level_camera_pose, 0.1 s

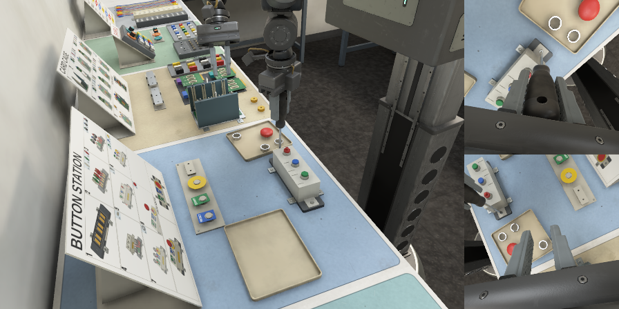R -57 381 842, 3 83 -55, -100 0 -6, 24. L 88 453 731, 0 100 0, 68 0 74, 33. Base. Camera 617, -5 62 78, 100 8 0
R486595461503583445400500494024 L522613433500600500568500574033 B500500500

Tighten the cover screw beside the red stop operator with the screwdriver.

L522614433500600500596500529000
